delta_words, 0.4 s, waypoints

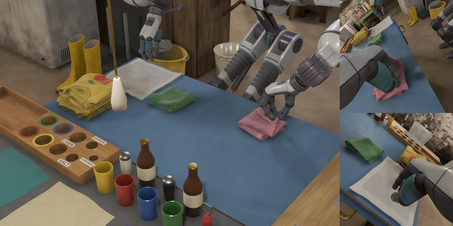R -101 924 1854, 0 100 -1, -52 -1 -85, 10, tips 21 43 153, 29 74 154, 6 73 154. L 355 962 1434, 1 100 0, 80 -1 -59, 4, tips 21 -47 152, 30 -72 154, 6 -71 154. Base. Camera 1805, -2 55 84, 100 3 0

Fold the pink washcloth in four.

R right 0 open 1t500500500i500500500m500500500 L right 8 up 6 away 9 open 16t500508502i500495500m500493501
